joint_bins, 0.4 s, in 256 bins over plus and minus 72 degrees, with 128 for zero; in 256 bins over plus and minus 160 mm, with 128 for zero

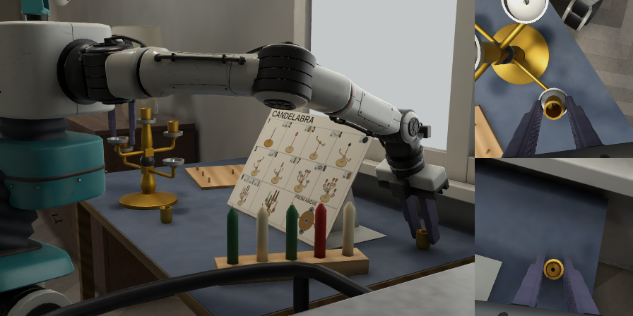R joints 97 82 -118 72 -85 44 6, 498 -647 31, 43 -11 -90, -27 -96 0, 29. L joints 106 43 -101 108 -79 86 102, 435 182 152, 0 0 -100, -64 77 0, 39. Torso joints 259. Base. Camera -581 -980 401, 78 59 -19, 60 -80 0

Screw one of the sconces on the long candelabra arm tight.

128 128 128 128 128 128 128 1 129 128 127 128 128 127 162 0 128 128 128 128
